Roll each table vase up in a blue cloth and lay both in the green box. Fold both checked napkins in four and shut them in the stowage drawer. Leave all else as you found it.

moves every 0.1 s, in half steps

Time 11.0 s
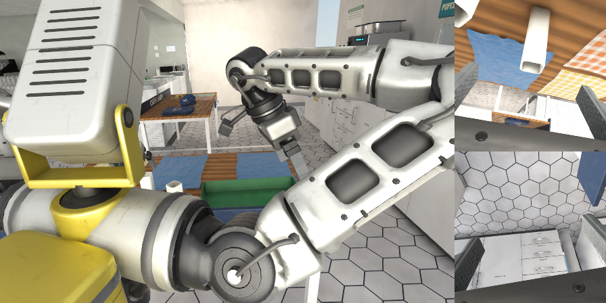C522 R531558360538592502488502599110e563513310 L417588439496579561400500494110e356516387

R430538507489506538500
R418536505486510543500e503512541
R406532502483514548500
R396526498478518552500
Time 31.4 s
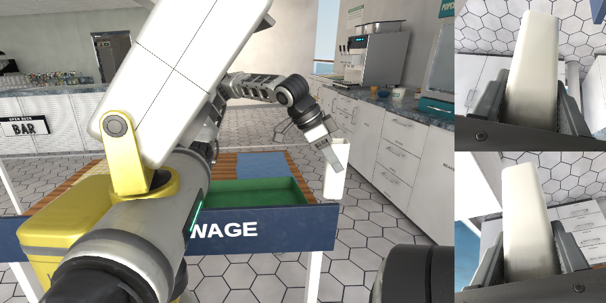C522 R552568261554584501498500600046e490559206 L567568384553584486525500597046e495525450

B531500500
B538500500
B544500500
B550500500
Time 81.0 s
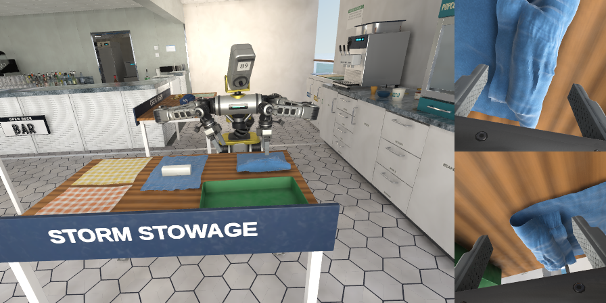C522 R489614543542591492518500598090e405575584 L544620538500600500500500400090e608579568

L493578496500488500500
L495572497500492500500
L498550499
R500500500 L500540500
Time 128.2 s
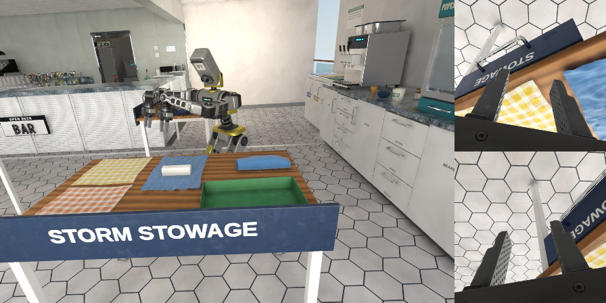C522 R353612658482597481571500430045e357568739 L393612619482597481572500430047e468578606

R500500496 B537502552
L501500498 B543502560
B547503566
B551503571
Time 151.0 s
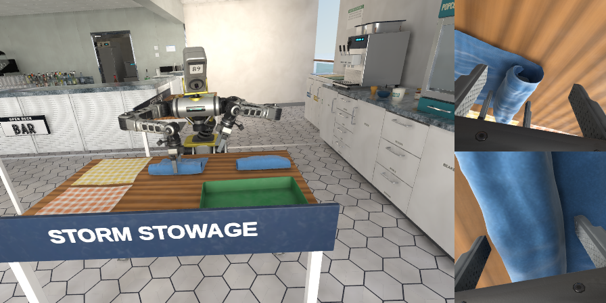C522 R428638540501600500503500600094e361578568 L482614543458591493515500401092e563582586

hold
R500500500500500500497
hold
R500500500500500500497
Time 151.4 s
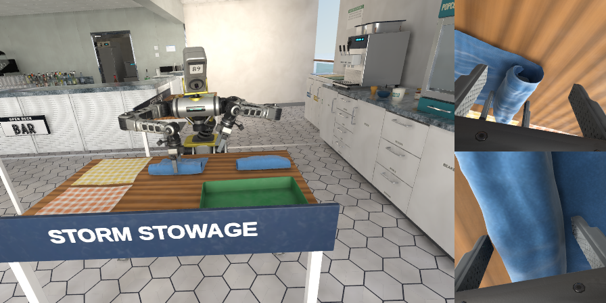C522 R428638540501600500503500600088e361578568 L482614543458591493515500401092e563582586

hold
R500500500500500500497
hold
R500500500500500500497
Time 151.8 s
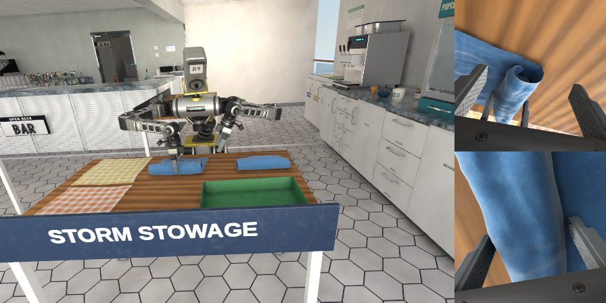C522 R428638540501600500503500600082e361578568 L482614543458591493515500401092e563582586

hold
R500500500500500500497
hold
R500500500500500500497
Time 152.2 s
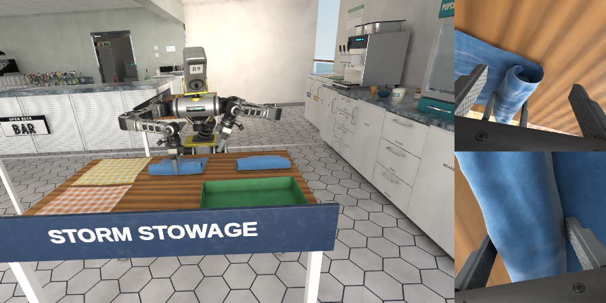C522 R428638540501600500503500600076e361578568 L482614543458591493515500401092e563582586

hold
R500500500500500500497
hold
R500500500500500500497
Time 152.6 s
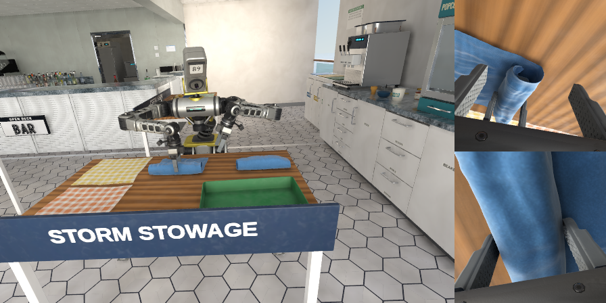C522 R428638540501600500503500600070e361578568 L482614543458591493515500401092e563582586

hold
R500500500500500500497
hold
R500500500500500500497
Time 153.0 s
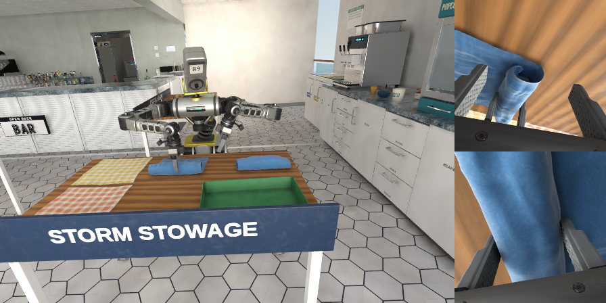C522 R428638540501600500503500600064e361578568 L482614543458591493515500401092e563582586

hold
R500500500500500500497
hold
R500500500500500500497
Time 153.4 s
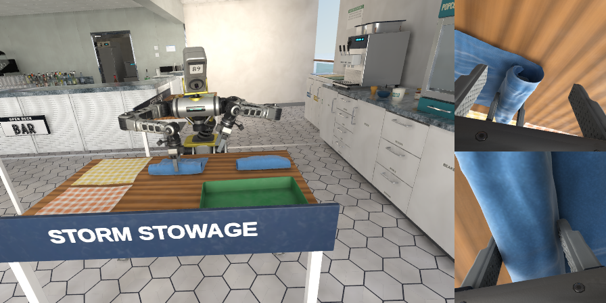C522 R428638540501600500503500600058e361578568 L482614543458591493515500401092e563582586

hold
R500500500500500500497
hold
R500500500500500500497
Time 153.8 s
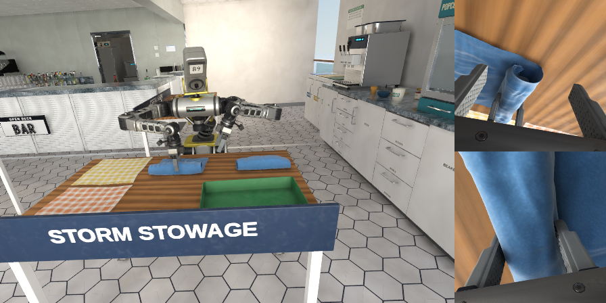C522 R428638540501600500503500600053e361578568 L482614543458591493515500401092e563582586

hold
R500500500500500500497
hold
R500500500500500500497
hold
R500500500500500500497
R500500500500500500497
R500500500500500500497
R500500500500500500497
R500500500500500500497
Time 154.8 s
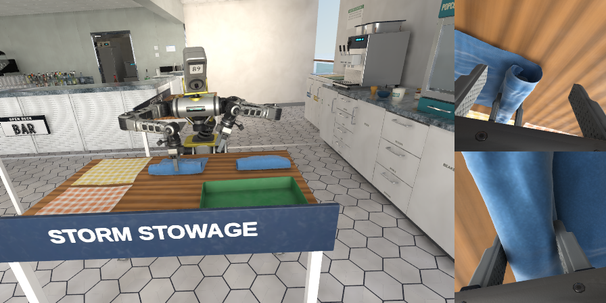C522 R428638540501600500503500600048e361578568 L482614543458591493515500401092e563582586

R498500499495500501497
R499498497483500501497
R500494496474500501500
R500494496471500501500
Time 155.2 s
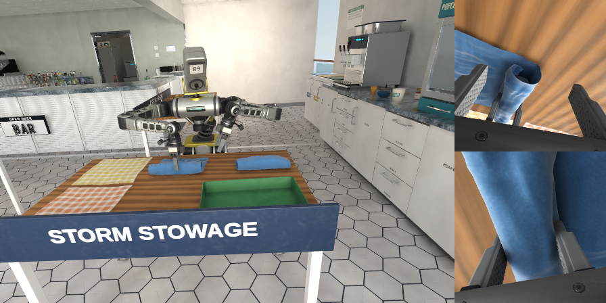C522 R428638539500599489503511599048e360577569 L482614543458591493515500401092e563582586

R499494495471500501500
R499494495472500500497e490488505
R500494496472500500497
R500494496471500501497
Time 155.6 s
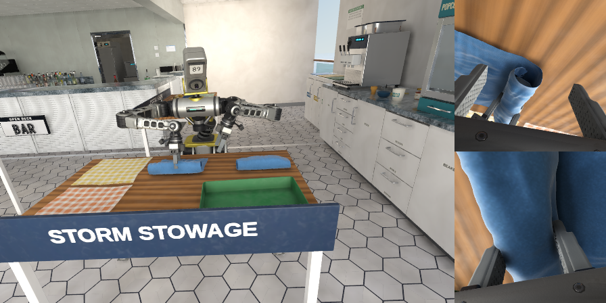C522 R427637538499595470503530595048e358575570 L482614543458591493515500401092e563582586

R500496496471500501497
R500496496472500500497
R500496496472500500497
R499496495471500501497
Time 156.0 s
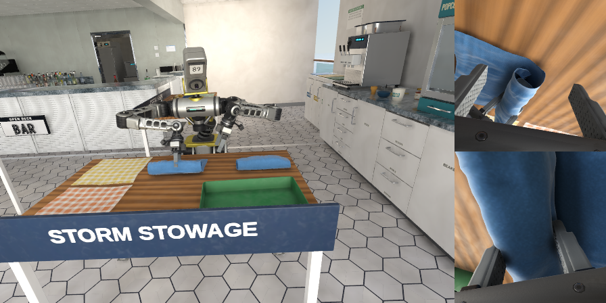C522 R428636537499585447502553585048e357576570 L482614543458591493515500401092e563582586

R500496496471500501497
R500496496472500500497
R500498496472500500497
R500500496471500501497
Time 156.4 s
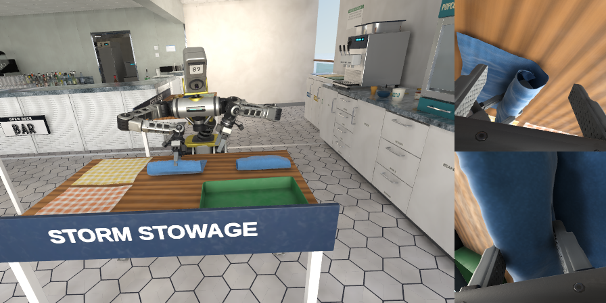C522 R427635536498574432502568574048e358579569 L482614543458591493515500401092e563582586

R500498496471500501497
R500498496472500500497
R499498497479500499510
R501498498490500501500
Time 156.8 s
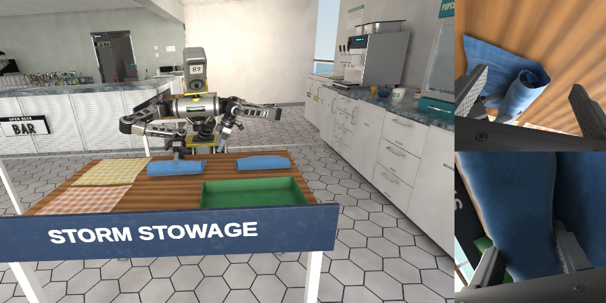C522 R427635535498557418502582557056e361583569 L482614543458591493515500401092e563582586

hold
R500502500500500500500
hold
hold
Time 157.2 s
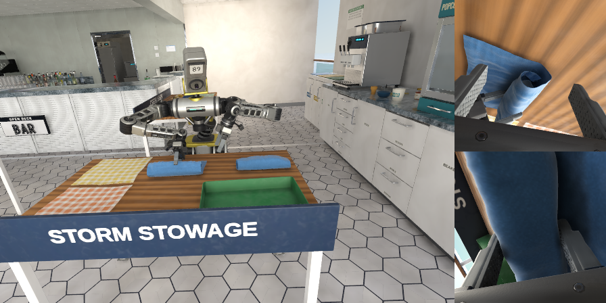C522 R428635535498556417501583556058e361583568 L482614543458591493515500401092e563582586

R500496507502500501508e501494498
R499492521503500499500e501490498
R500490531507500500515
R501488533516500500500
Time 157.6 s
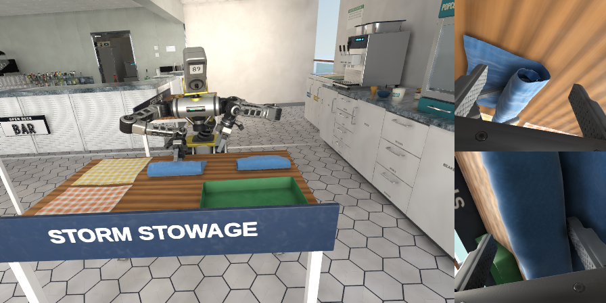C522 R428634539498558419502581558082e361582568 L482614543458591493515499401092e563582586

R501488526523500500513
R500490516529500499500
R499496506532500501505
R500500500532500501500
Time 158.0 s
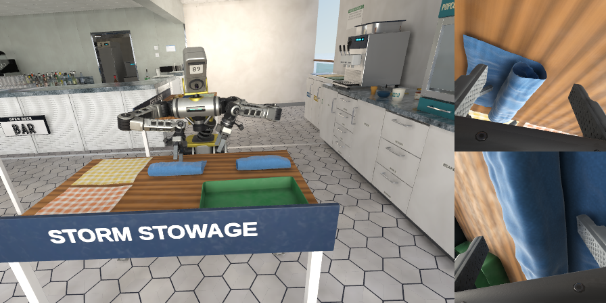C522 R428632543498574433502567574100e359578569 L482614543458591493515500401092e563582586

R500504496533500499500
R500506493535500500500
R500508493533500499500
R499508495533500499500
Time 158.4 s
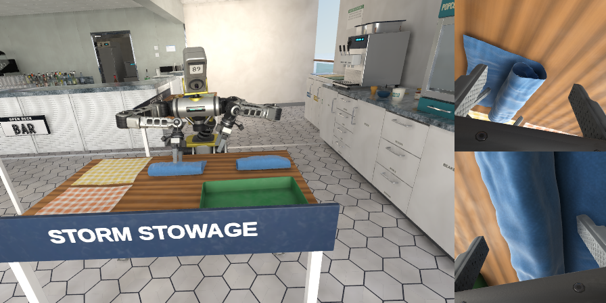C522 R428633542499589454502546589100e357576570 L482614543458591493515500401092e563582586

R499510495533500499500e503494499 Le500498500
R500512496531500500500
R500512496531500500500
R501512498531500500500
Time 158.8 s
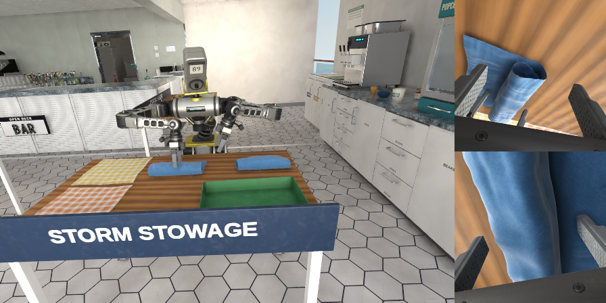C522 R428635541499597477502523597100e358576570 L482614543458591493515500401092e563582586

R501514498531500500496
R501514498532500498500
R500510500524500498500
hold
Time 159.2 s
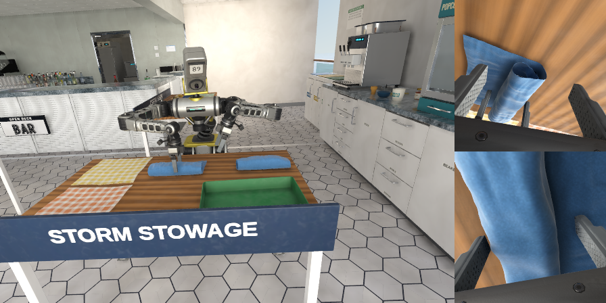C522 R428638541501600499502501600096e361579568 L482614543458591493515500401092e563582586

R500502500502500501500
hold
hold
hold
hold
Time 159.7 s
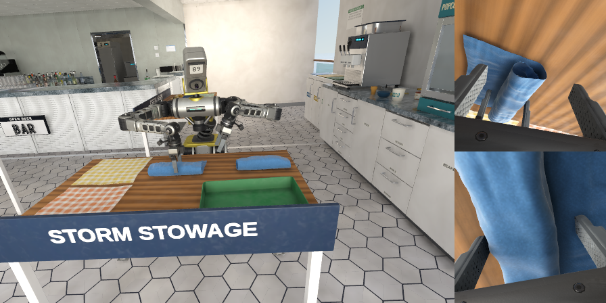C522 R428638541500600500502500600096e361579568 L482614543458591493515500401092e563582586

R500498500500500500497
R500498500500500500497
R500500500500500500497
hold
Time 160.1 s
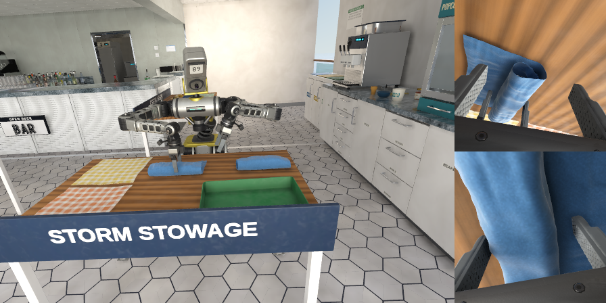C522 R428638541500600500502500600090e361579568 L482614543458591493515500401092e563582586

R500500500500500500497
hold
R500500500500500500497
hold
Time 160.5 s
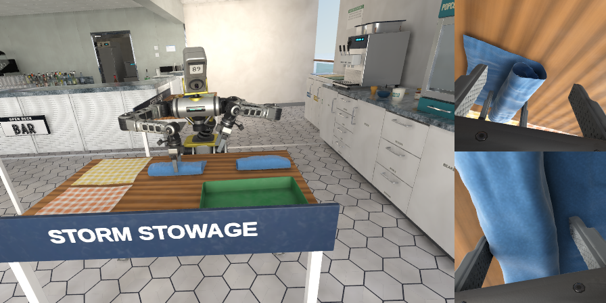C522 R428638541500600500502500600084e361579568 L482614543458591493515500401092e563582586

R500500500500500500497
hold
R500500500500500500497
hold
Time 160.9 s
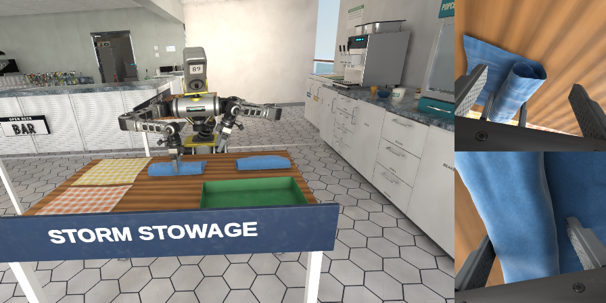C522 R428638541500600500502500600078e361579568 L482614543458591493515500401092e563582586

R500500500500500500497
hold
R500500500500500500497
hold
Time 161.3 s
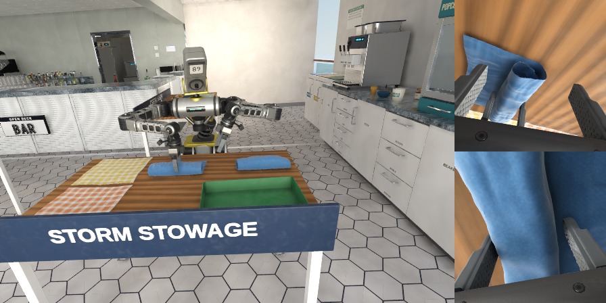C522 R428638541500600500502500600072e361579568 L482614543458591493515500401092e563582586

R500500500500500500497
hold
R500500500500500500497
hold
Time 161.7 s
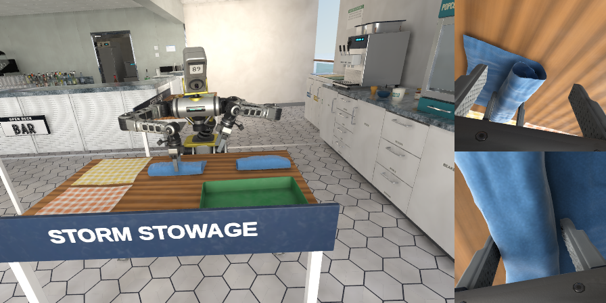C522 R428638541500600500502500600066e361579568 L482614543458591493515500401092e563582586

R500500500500500500497
hold
R500500500500500500497
hold
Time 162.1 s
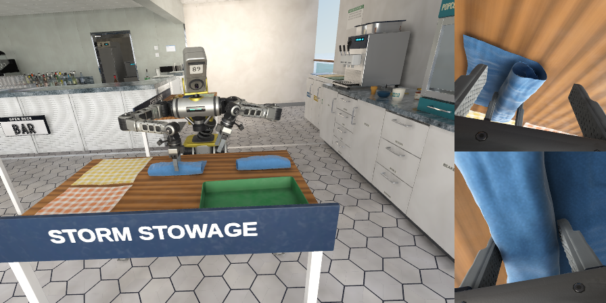C522 R428638541500600500502500600060e361579568 L482614543458591493515500401092e563582586

R500500500500500500497
hold
R500500500500500500497
hold
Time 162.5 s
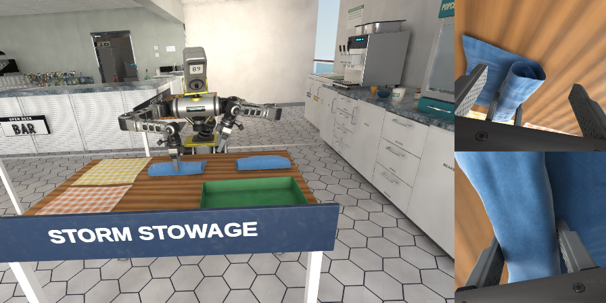C522 R428638541500600500502500600054e361579568 L482614543458591493515500401092e563582586

R500500500500500500497
hold
R500500500500500500497
hold
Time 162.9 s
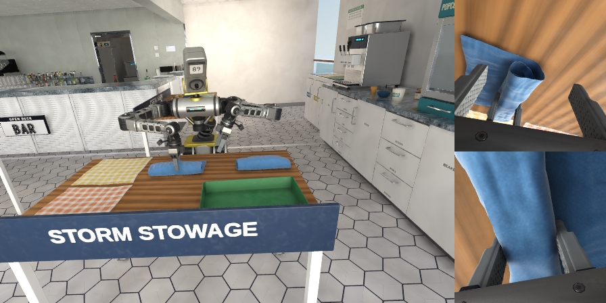C522 R428638541500600500502500600049e361579568 L482614543458591493515500401092e563582586

R500502500500500500497
hold
R499502502500500500497
hold
R500502500500500500497
R500502500500500500497
R500502500500500500497
R500502500500500500497
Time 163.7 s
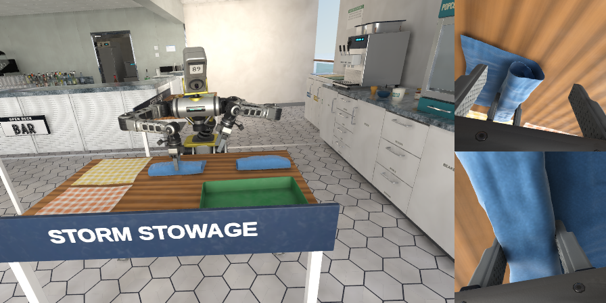C522 R428638541500600499502501600048e361579568 L482614543458591493515500401092e563582586

R500500500493500500497
R499498497481500500497
R500496496475500499497
R500496496472500500500
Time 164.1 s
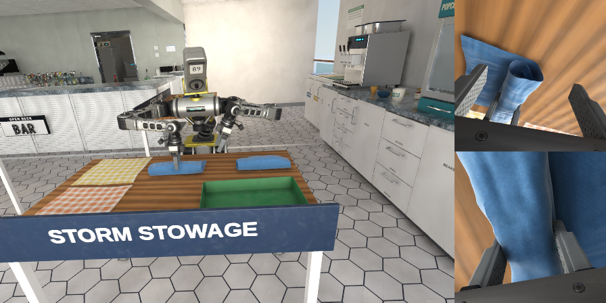C522 R428637540500599485502515599048e359578569 L482614543458591493515500401092e563582586

R499496495471500501500
R500494493471500501500e492488502
R500496493472500500500
R499496495472500500497
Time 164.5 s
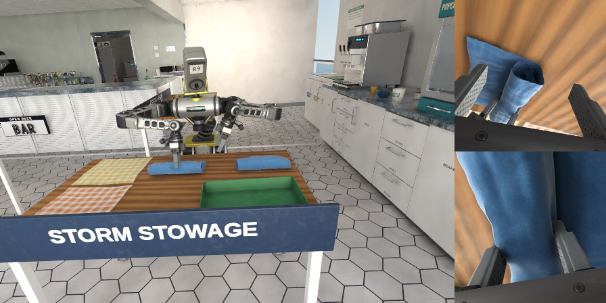C522 R428636539499593464502536593048e357576570 L482614543458591493515500401092e563582586

R500496496471500501500
R500496496471500501500
R500496496472500500500
R499496495472500500500
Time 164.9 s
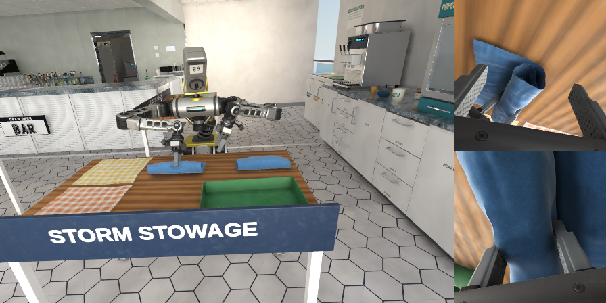C522 R428636538499583445502555583048e357577570 L482614543458591493515500401092e563582586

R499498495471500501497
R502498497471500501497
R502498497472500500500
R500498496472500500500
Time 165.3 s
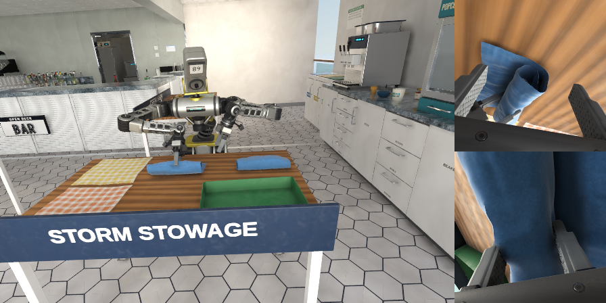C522 R428636537498572430502570572048e358580569 L482614543458591493515500401092e563582586

R500498496472500500500
R500498496471500501510e511510493
R499498497478500501500
hold
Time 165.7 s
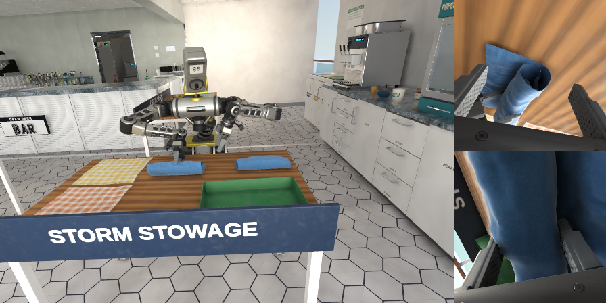C522 R428635536498556417501583556059e361583568 L482614543458591493515500401092e563582586

hold
R500500500500500500500
hold
R500500500500500500508
R499498509
R500494523503500499523
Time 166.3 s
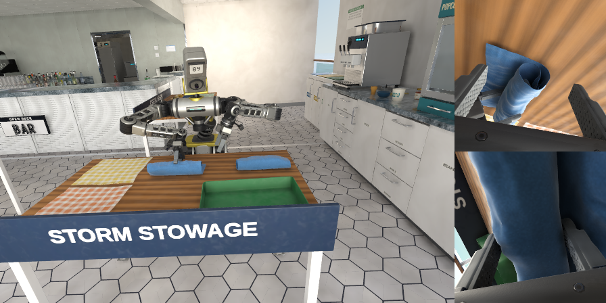C522 R427635537498556417501583556067e361583568 L482614543458591493515500401092e563582586

R500488531510500499500
R500492535519500500513
R501488526523500500500
R500494516529500501505
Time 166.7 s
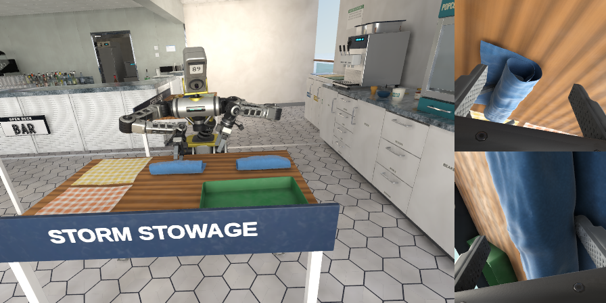C522 R428632543498565424502576565095e360581569 L482614543458591493515500401092e563582586

R499496506532500501500
R500500500533500499500
R500504496535500500500e488480504
R500506493535500500500
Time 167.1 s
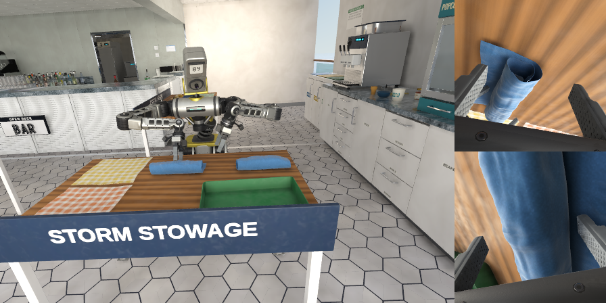C522 R428632544498582443502557582100e357577570 L482614543458591493515499401092e563582586

R501506491533500499500
R500510493532500498500
R500510496531500500500
R499512497531500500500
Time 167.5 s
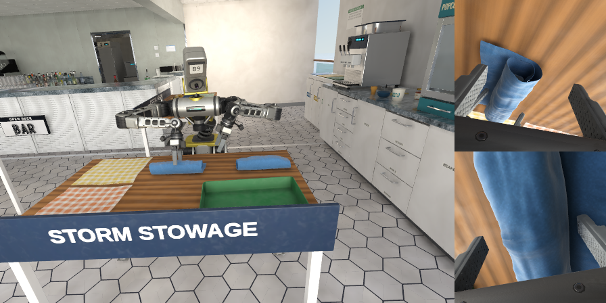C522 R428634542499593463502537593100e357577570 L482614543458591493515499401092e563582586

R502512497532500498500
R500512496532500498496
R499514497532500501500
R500514500532500501500
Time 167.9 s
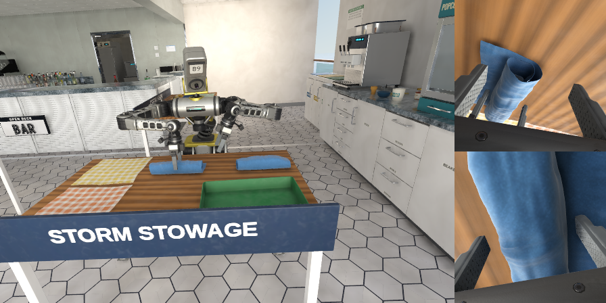C522 R428637542500599490502510599096e359578569 L482614543458591493515499401092e563582586

R500510500522500499500
R500504500
R500500500502500501500
R500500500
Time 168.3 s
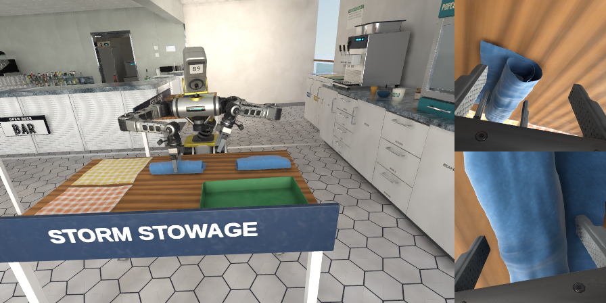C522 R428638542501600500502500600096e361580568 L482614543458591493515499401092e563582586

R500500500500500500497
R500500500500500500497
R500500500500500500497
hold
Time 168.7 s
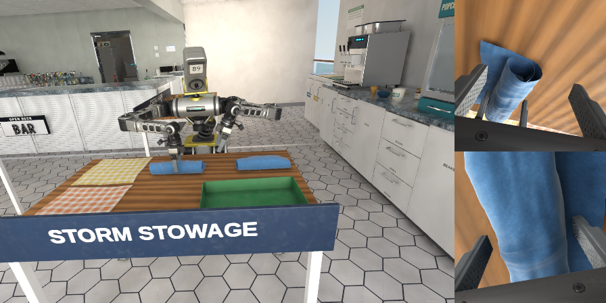C522 R428638542500600500502500600091e361580568 L482614543458591493515500401092e563582586

R500500500500500500497
hold
R500500500500500500497
hold
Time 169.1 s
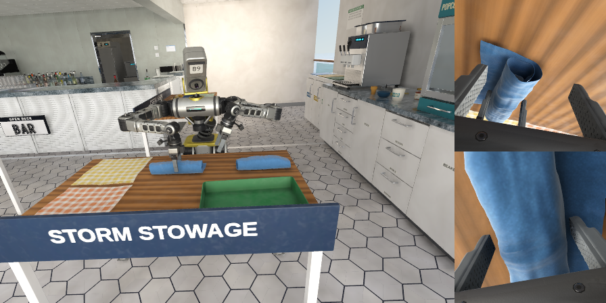C522 R428638542500600500502500600085e361580568 L482614543458591493515500401092e563582586

R500500500500500500497
hold
R500500500500500500497
hold
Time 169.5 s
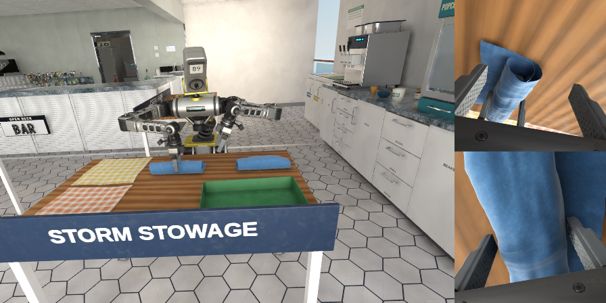C522 R428638542500600500502500600079e361580568 L482614543458591493515500401092e563582586

R500500500500500500497
hold
R500500500500500500497
hold
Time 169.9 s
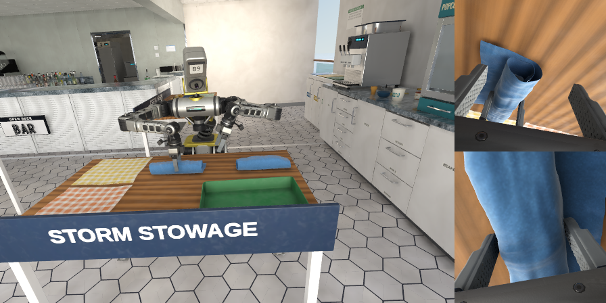C522 R428638542500600500502500600073e361580568 L482614543458591493515500401092e563582586

R500500500500500500497
hold
R500500500500500500497
hold
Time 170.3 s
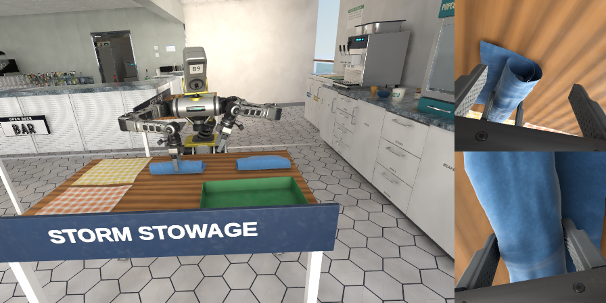C522 R428638542500600500502500600067e361580568 L482614543458591493515500401092e563582586

R500500500500500500497
hold
R500500500500500500497
hold
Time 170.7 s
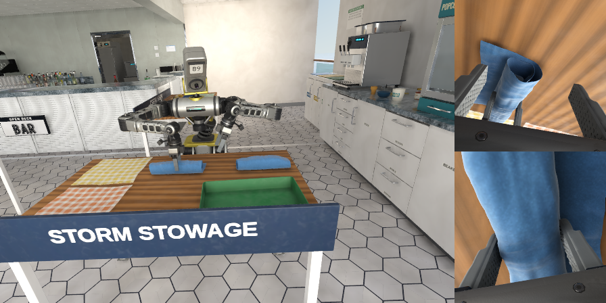C522 R428638542500600500502500600061e361580568 L482614543458591493515500401092e563582586

R500500500500500500497
hold
R500500500500500500497
hold
